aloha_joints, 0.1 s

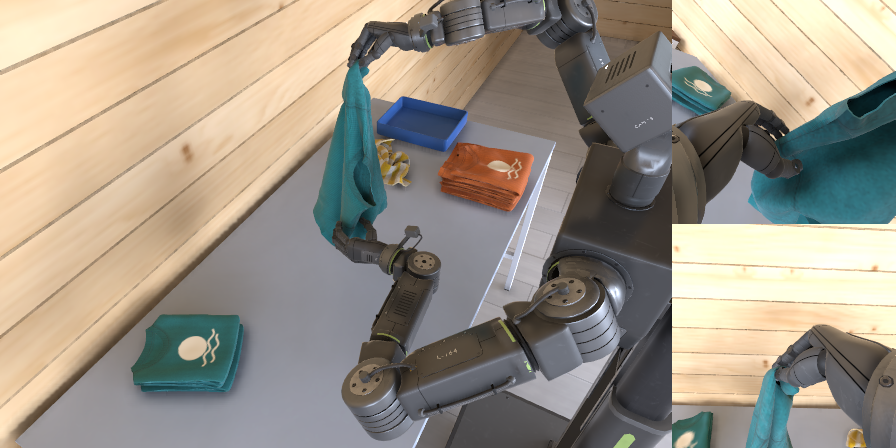R joints 138 35 -101 103 70 -57 110, 556 -28 582, 47 58 -67, 88 -32 35, 0, tips 11 34 105, 18 41 105, 4 43 106, -10 38 102, -24 39 92. L joints 59 42 -90 126 151 77 1, 529 50 252, 71 -70 -4, -70 -71 0, 39, tips 12 -14 104, 17 -65 106, 3 -65 105, -11 -65 102, -24 -67 92. Torso joints 743. Base. Camera 131 719 981, 40 -61 -68, -86 -51 -5
[1.035, 0.726, -1.567, 2.202, 2.629, 1.352, 0.019, 0.48, 0.012, -0.014, 0.104, 0.017, -0.065, 0.106, 0.003, -0.065, 0.105, -0.011, -0.065, 0.102, -0.024, -0.067, 0.092, 2.400, 0.614, -1.755, 1.799, 1.230, -0.996, 1.921, 0.00, 0.011, 0.034, 0.105, 0.018, 0.041, 0.105, 0.004, 0.043, 0.106, -0.010, 0.038, 0.102, -0.024, 0.039, 0.092, 0.743, 0.000, 0.000, 0.000]

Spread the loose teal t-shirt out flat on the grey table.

[1.025, 0.726, -1.559, 2.201, 2.625, 1.348, 0.015, 0.37, 0.012, -0.018, 0.104, 0.017, -0.059, 0.106, 0.003, -0.060, 0.105, -0.011, -0.060, 0.102, -0.024, -0.063, 0.092, 2.401, 0.614, -1.754, 1.798, 1.230, -0.997, 1.921, 0.00, 0.017, 0.068, 0.085, 0.015, 0.023, 0.096, 0.005, 0.031, 0.100, -0.010, 0.038, 0.102, -0.024, 0.039, 0.092, 0.743, 0.000, 0.000, 0.000]
